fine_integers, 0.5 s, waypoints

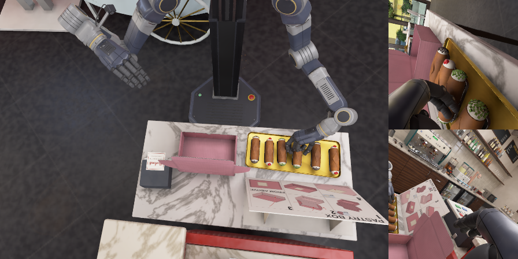R 361 -270 431, 24 35 -91, 52 74 42, 96, tips 15 -12 123, 21 106 124, 4 106 125, -13 107 122, -28 104 102. L 469 332 39, 57 -6 -82, 12 99 0, 42, tips 15 -18 124, 24 -76 125, 6 -75 125, -10 -40 66, -22 -39 60. Base. Camera 796 39 1195, -32 -12 -94, -10 99 -10
36073,-27027,43101,8859,28142,6221,9600,1496,-1208,12305,2109,10569,12422,397,10635,12531,-1252,10673,12161,-2814,10439,10221,46856,33169,3912,1472,25292,-435,4240,1530,-1802,12389,2355,-7578,12495,603,-7507,12501,-990,-4017,6611,-2156,-3917,5982,0,0,0

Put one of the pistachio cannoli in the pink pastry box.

36031,-27032,43109,8854,28135,6217,9600,1492,-1200,12307,2112,10562,12425,393,10631,12533,-1256,10666,12164,-2816,10434,10224,47296,33091,2574,1460,25281,-426,3954,1530,-1846,12409,2355,-7078,12495,603,-6941,12500,-997,-3985,6639,-2133,-3917,5998,-3,-2,1
